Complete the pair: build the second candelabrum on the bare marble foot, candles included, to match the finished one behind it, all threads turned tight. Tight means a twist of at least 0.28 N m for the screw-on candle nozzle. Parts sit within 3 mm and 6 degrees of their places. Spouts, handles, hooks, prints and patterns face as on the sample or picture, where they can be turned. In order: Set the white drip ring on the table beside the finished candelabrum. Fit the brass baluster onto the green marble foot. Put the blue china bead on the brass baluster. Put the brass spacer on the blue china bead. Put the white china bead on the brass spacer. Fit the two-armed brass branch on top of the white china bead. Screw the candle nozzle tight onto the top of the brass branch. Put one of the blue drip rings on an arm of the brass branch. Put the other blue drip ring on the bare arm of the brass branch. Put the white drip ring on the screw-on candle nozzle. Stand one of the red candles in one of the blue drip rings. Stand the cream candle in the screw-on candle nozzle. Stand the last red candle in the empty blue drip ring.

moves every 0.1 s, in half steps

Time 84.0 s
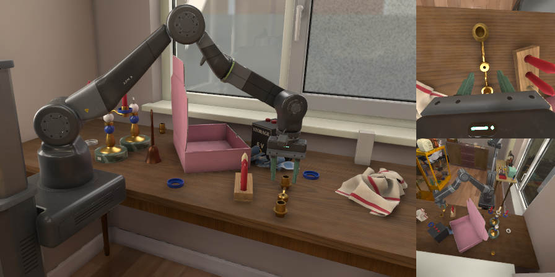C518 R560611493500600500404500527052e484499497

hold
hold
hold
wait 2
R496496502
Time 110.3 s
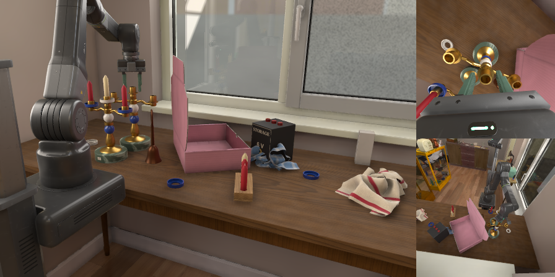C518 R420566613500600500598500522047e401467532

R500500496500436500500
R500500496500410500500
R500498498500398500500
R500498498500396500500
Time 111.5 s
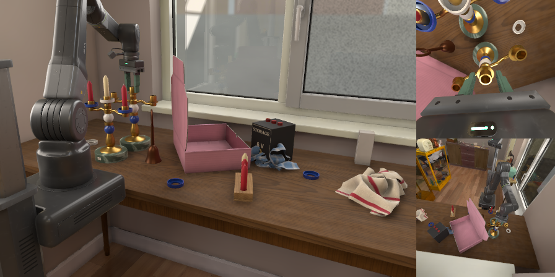C518 R420566612500600500424500565047e401467532

R500498496500396500500
R500498496500398500500
R500498498500398500500
R500500498502396500500
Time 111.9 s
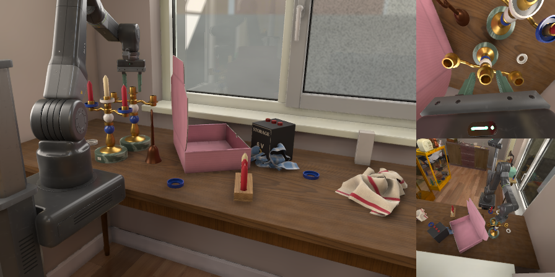C518 R420566612500600500402500481047e401467532

R500500498502396500500
R500498496500398500500
R500498498500398500500
R500498498500396500500
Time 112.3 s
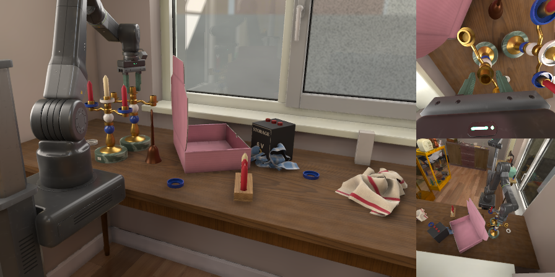C518 R421567613499600500445499417047e401467532

R500498496500396500500
R500498496502398500500
R500498498502398500500
R500498498500396500500
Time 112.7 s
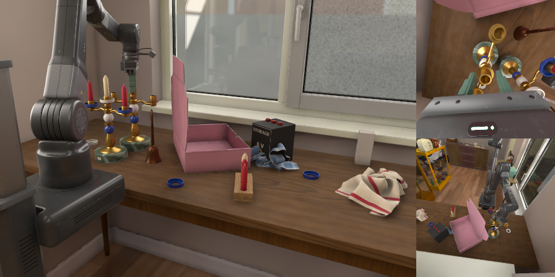C518 R421566612500600500521500402047e401467532

R498500498500396500500
R498500498502398500500
R500498496502398500500
R500498496500400500500
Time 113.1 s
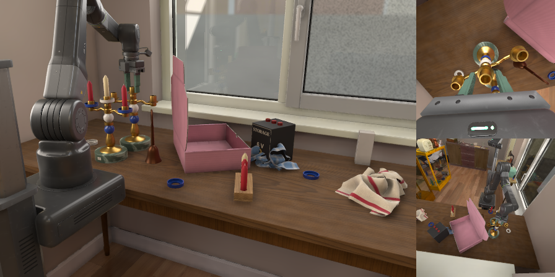C518 R421567612500600500584500446047e401467532

R500498498500424500500
R500498498500452500500
R500498498500476500500
hold
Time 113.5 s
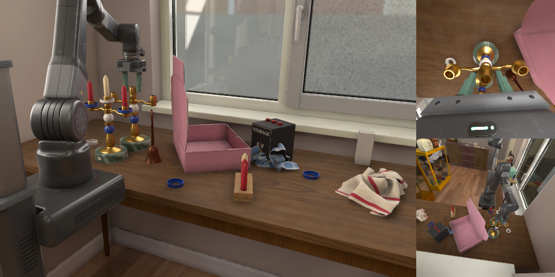C518 R421566613500600500597500475047e401467532

hold
R500498496502502500460
R500498496502502500460
R500498496500500500460
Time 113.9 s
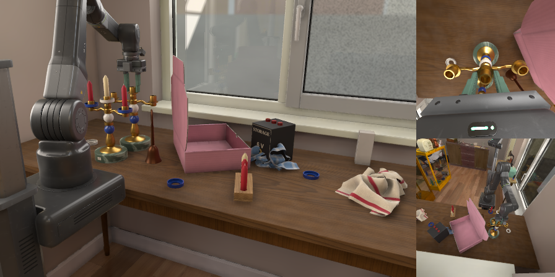C518 R421566612500600500597500475028e401467532

R500500498500500500463
hold
hold
R500500498500502500500
R500506498500516500500
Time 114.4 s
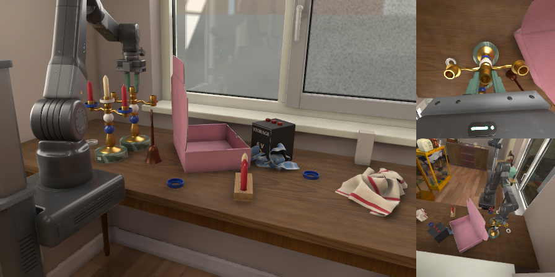C518 R420566612500600500597500475027e401467532

R500512498500536500500
R500514498500566500500
R500514498500590500500
R500514498500602500500
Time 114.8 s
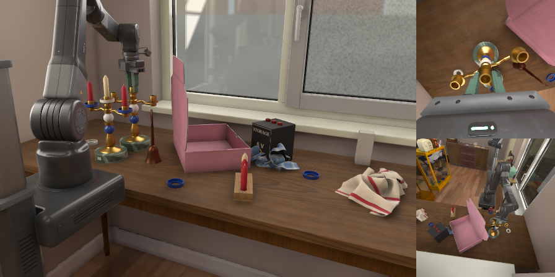C518 R420566612500600500575500434027e401467532

R500514498500604500500
R500514498500604500500
R500514498500606500500
R500514496500606500500
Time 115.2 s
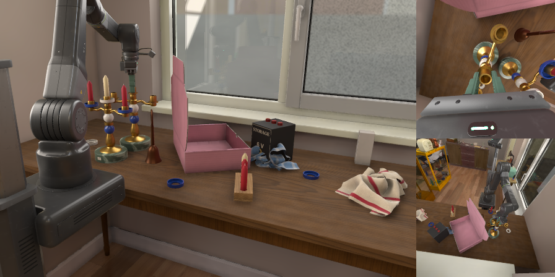C518 R420566612500600500515500401027e401467532

R500514496500604500500
R500514496500604500500
R500512496500604500500
R500512496500604502500
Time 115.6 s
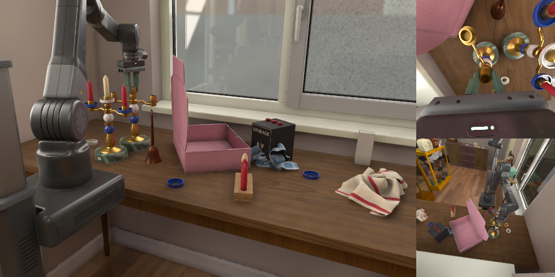C518 R420567613500600500432500426027e401467532

R500512496500606502500
R500512496500606502500
R500512496500604502500
R500512496500604502500
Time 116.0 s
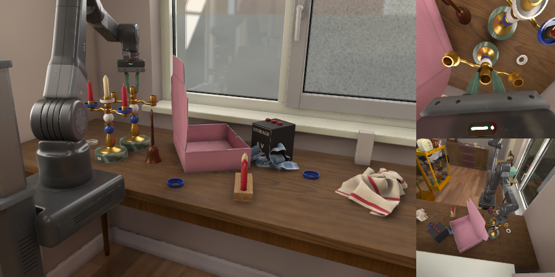C518 R421567613500600500400500497027e401467532

R500512496500604502500
R500512496500606502500
R498512496500606500500
R498512496500604500500
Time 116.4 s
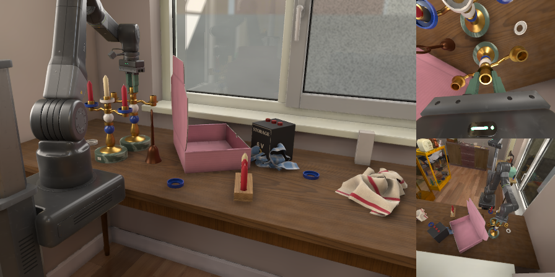C518 R421567613500600500428500570027e401467532

R498512496500604500500
R498512496500604500500
R498512496500604500500
R498512496500606500500
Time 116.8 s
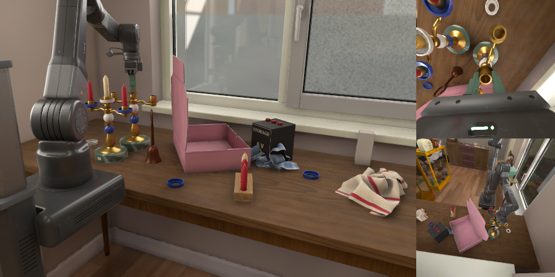C518 R421567612500600500499500600027e401467532

R498512496500606500500
R498512498500604500500
R498512498500604500500
R498512498500604500500
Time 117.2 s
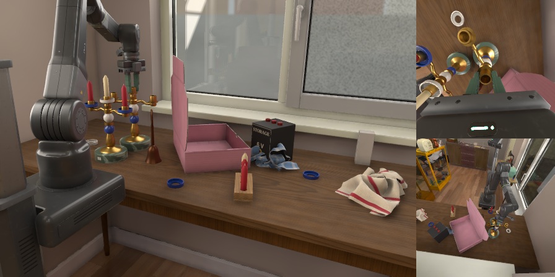C518 R421567612500600500571500571027e401467532

R498510498500600500500
R500506498500578500500
R500500498500550500500
R500500498500524500500
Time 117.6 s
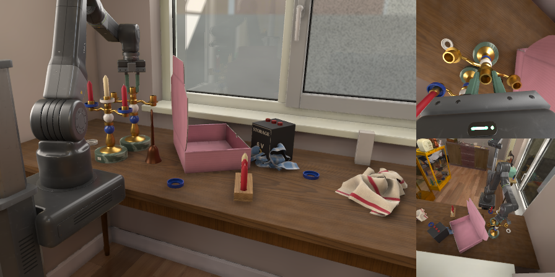C518 R421567612500600500598500520027e401467532

R500500498500508500500
hold
hold
R500500498500500500520
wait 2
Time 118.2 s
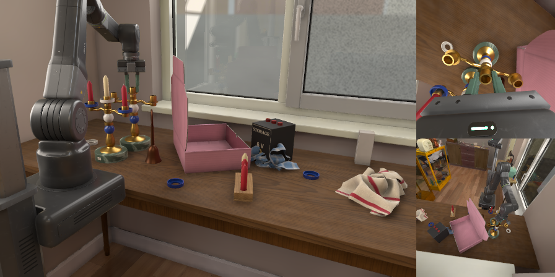C518 R421567612500600500599500517027e401467532

hold
hold
hold
R498498496500492500500
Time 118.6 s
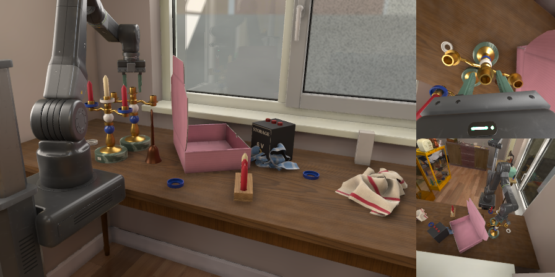C518 R421567612500600500598500518047e401467532

R498498496500476500500
R500498498500450500500
R500498498500420500500
R500498498502404500500
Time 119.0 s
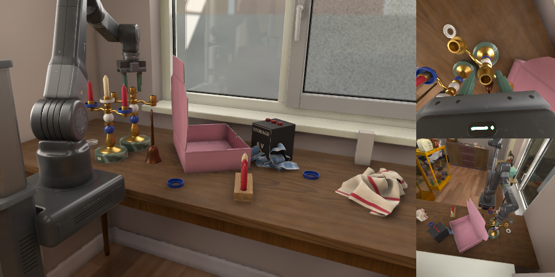C518 R421567612500600500585500552047e401467532

R500498498502398500500
R500498496500398500500
R500500496500398500500
R500500498500396500500
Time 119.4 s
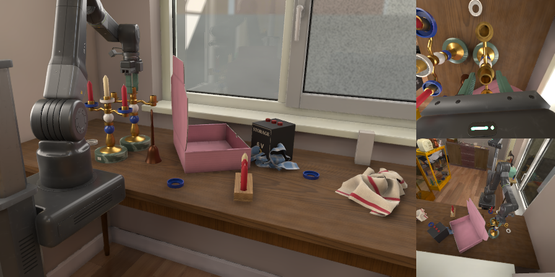C518 R421567612500600500513500599047e401467532

R500498498500396500500
R500498498500398500500
R500498496500398500500
R500498496500396500500
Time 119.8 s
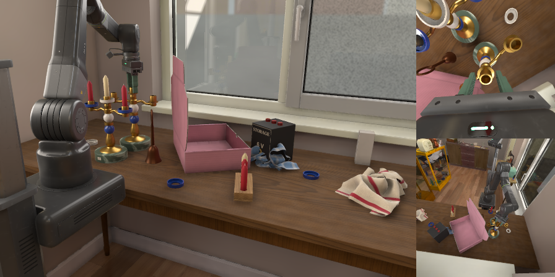C518 R421567612500600500447500585047e401467532

R500498498500396500500
R500500498500398500500
R498500498500398500500
R498498498500398500500
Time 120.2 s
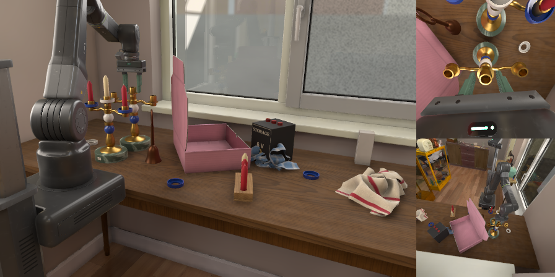C518 R420567613500600500401500511047e401467532

R500498496500396500500
R500498496500396500500
R500498498500398500500
R500498498502398500500
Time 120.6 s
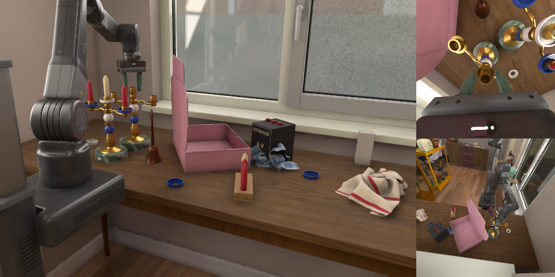C518 R421567612500600500416500445047e401467532

R500500498500396500500
R500498496500396500500
R500498498500398500500
R500498496500398500500
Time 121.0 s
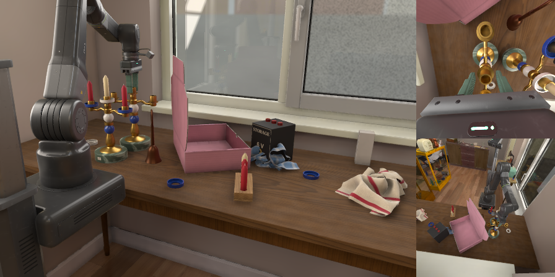C518 R421567612500600500490500400047e401467532

R500500498500398500500
R500498498502398500500
R500498498502396500500
R498498496500396500500
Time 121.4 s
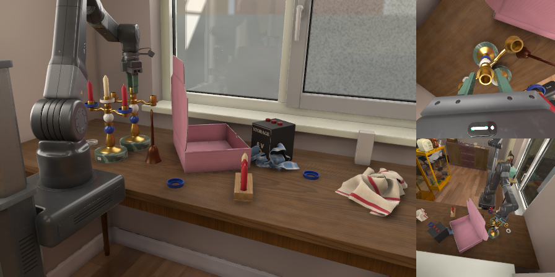C518 R421567612500600500565500424047e401467532

R498500496500398500500
R500498498500412500500
R500498498500438500500
R500498498500466500500
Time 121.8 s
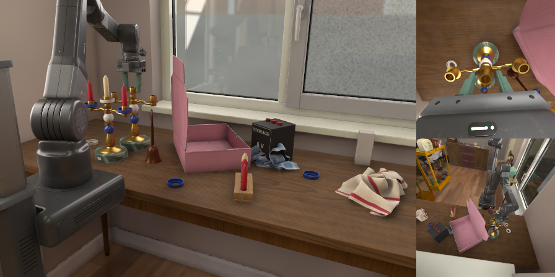C518 R420567612500600500595500468047e401467532

R500498496500486500500
hold
hold
R500500498500502500460
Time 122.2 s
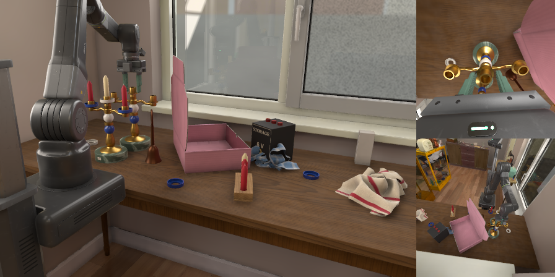C518 R421567612500600500597500474047e401467532

R500500498500502500460
R500498498500500500460
hold
hold
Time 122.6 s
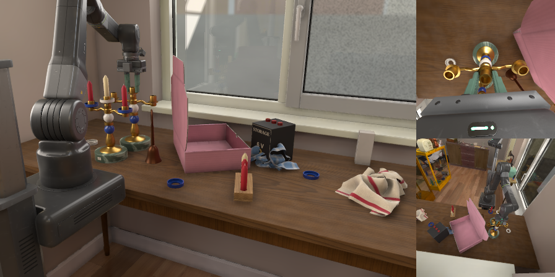C518 R421567612500600500597500474027e401467532

R500498498502500500470
hold
hold
R500506496502508500500
R500520496500524500500
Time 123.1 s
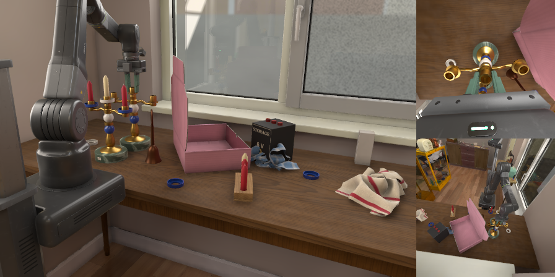C518 R421567612500600500595500469027e401467532

R500526496500550500500
R500526498500578500500
R500526498500594500500
R500526496500598500500
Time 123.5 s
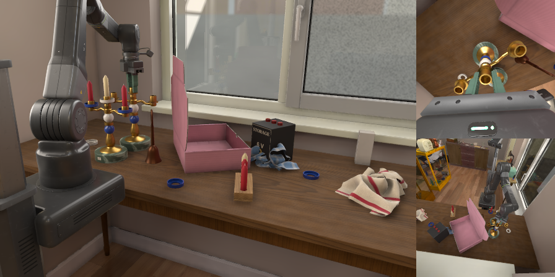C518 R421567612500600500562500421027e401467533

R500526496500600500500
R500526496500600500500
R500526496500600500500
R500526496500600500500
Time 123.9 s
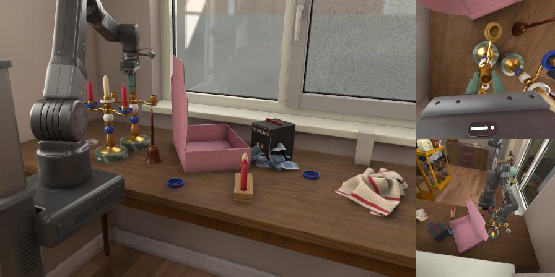C518 R421567612500600500491500400027e401467532

R500526496500600500500
R500526496500600500500
R500526496500600500500
R500526496500600500500
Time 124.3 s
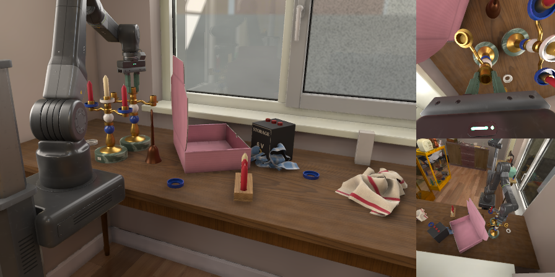C518 R421567613500600500431500427027e401467532

R500526496500584500500
R500526496500558500500
R500526496500540500500
R500526496500534500500
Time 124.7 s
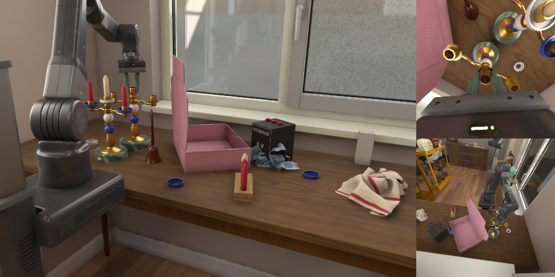C518 R421567613500600500404500471027e401467532

R500526496500534500500
R500526496500534500500
R500526496500548502500
R500526496500576502500
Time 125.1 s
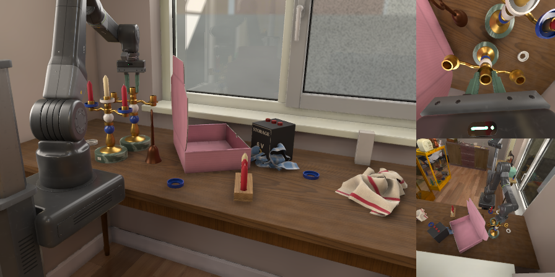C518 R421567613500600501400500505027e401467532

R500526496500580502500
R500526496500558502500
R500526496500540502500
R500526496500534502500
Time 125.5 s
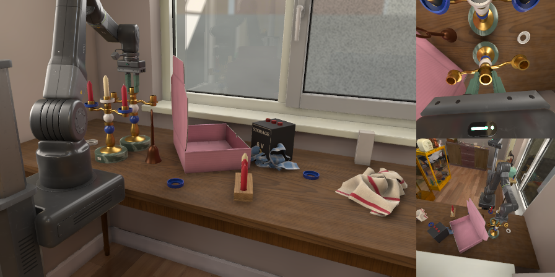C518 R421567613500600500409500542027e401467532

R500526496500532502500
R500526496500534502500
R500526496500550502500
R500526496500576502500
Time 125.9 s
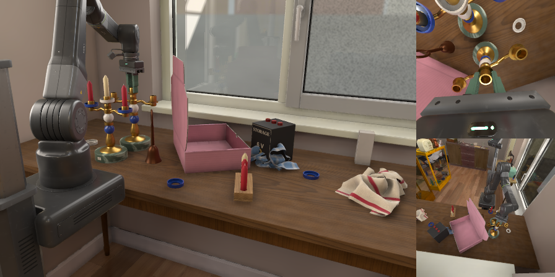C518 R421567613500600500431500572027e401467532

R500526496500586502500
R500526496500578502500
R500526496500560502500
R500526496500540502500
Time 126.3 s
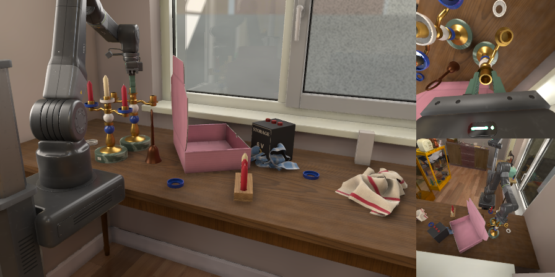C518 R421567613500600500476500597027e401467532

R500526496500528502500
R502500500500500500500
hold
hold
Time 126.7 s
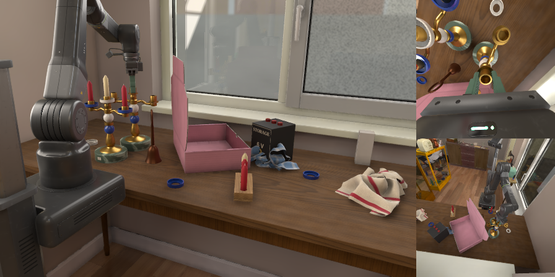C518 R421567613500600500478500598027e401467532

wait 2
R500502500
R500514500
R500528500500502500500
R500530500500516500500
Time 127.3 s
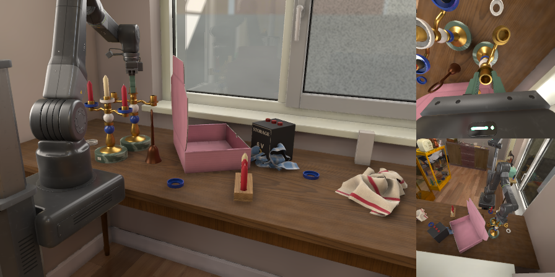C518 R421567613500600500480500598027e401467533

R500530500500528500500
R500530500500522500500
R500530500500514500500
R500530500500522500500
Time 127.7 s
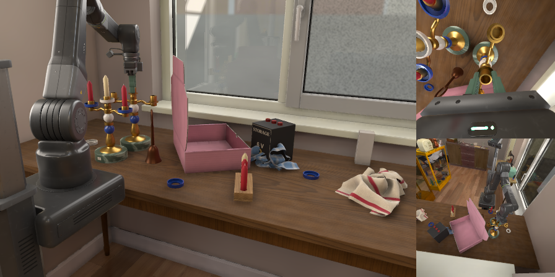C518 R421567613500600500495500600027e401467533

R500530500500530500500
R500530500500522500500
R500530500500510500500
hold
hold
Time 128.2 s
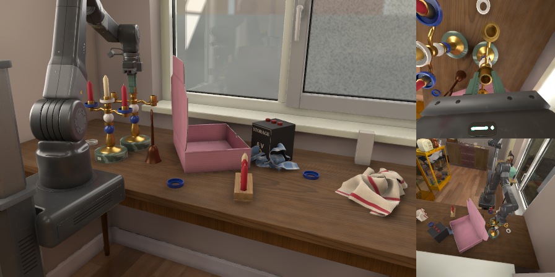C518 R421567613500600500506500600027e401467533

R500516500500504500520
R500504500
R500500500
hold
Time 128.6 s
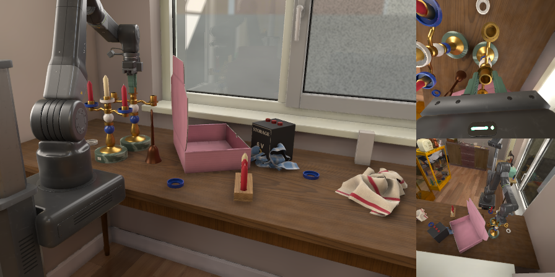C518 R421567613500600500507500600041e401467532

hold
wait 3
R500500496500500500460
R500500496500500500460
R500498498500500500460
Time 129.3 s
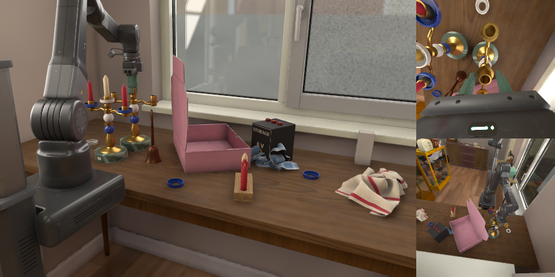C518 R421567613500600500508500600047e401467532

hold
R500500498502500500472
hold
R500508500
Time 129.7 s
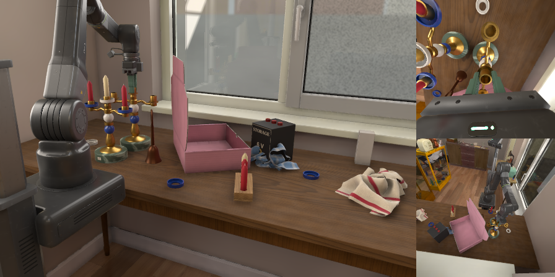C518 R421567613500600500508500600027e401467532

R500524500
R500532500500506500500
R500534500500514500500
R500534500500522500500
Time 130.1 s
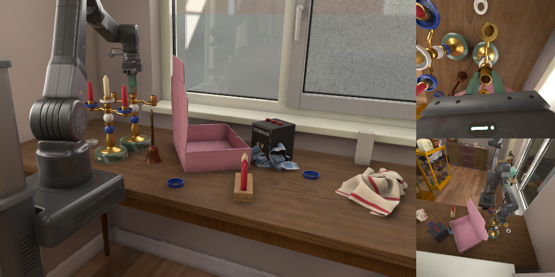C518 R421567613500600500513500599027e401467533

R500534500500526500500
R500534500500522500500
hold
R500534500500508500500
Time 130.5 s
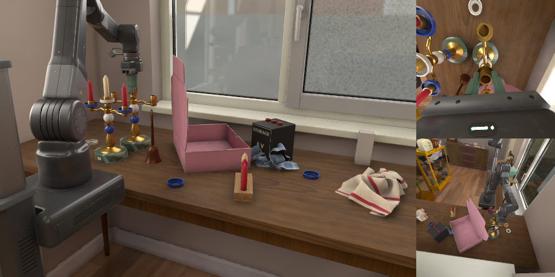C518 R421567613501600500522500597027e401467533

hold
hold
R500516500500506500520
R500504500
R500500500
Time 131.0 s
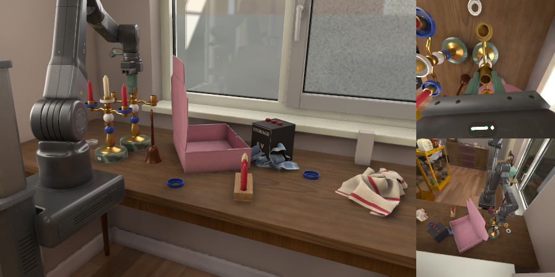C518 R421567613501600500523500597027e401467532

hold
R500500498
hold
hold
hold
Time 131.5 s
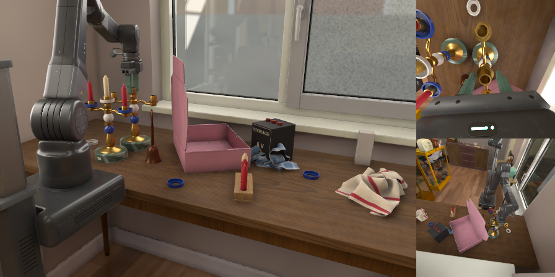C518 R421567613501600500525500597047e401467532

R500486498
R500474496500500502529
R506470485500504502500
R515470469502510504500
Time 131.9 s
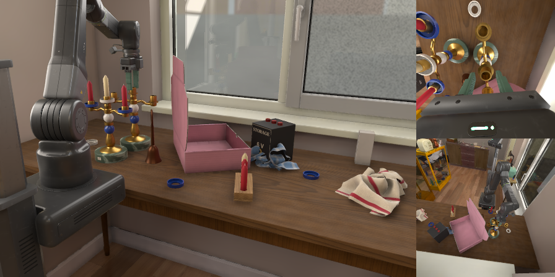C518 R421564612500600500526500597047e401466530

R532478447503518508500
R544488426505524511500
R549494415505528513500
R550498411507530513500
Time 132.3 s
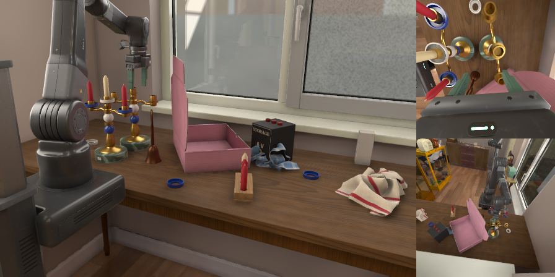C518 R429560600493600504540499592076e404461517

R550506411507530513500
R546510408508530515500
R542516408510528515500
R538522408511528513500
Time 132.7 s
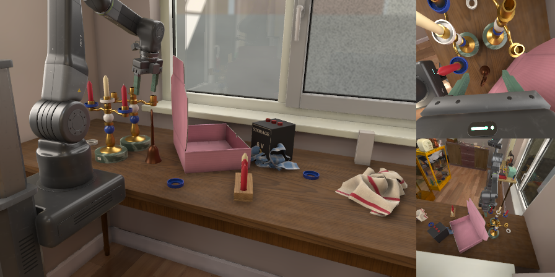C518 R441562577483597514562500578076e406457503

R534530411511526513500
R532536413513526513500
R529544415513526511500
R529550419513526509500
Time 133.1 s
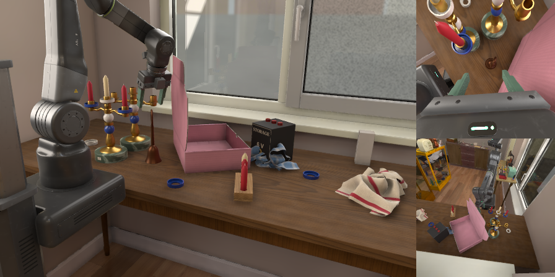C518 R448570558477593528577500564076e407456495

R527554422513528509500
R526560424513528509500
R526566428513526507500
R530570431513526505500
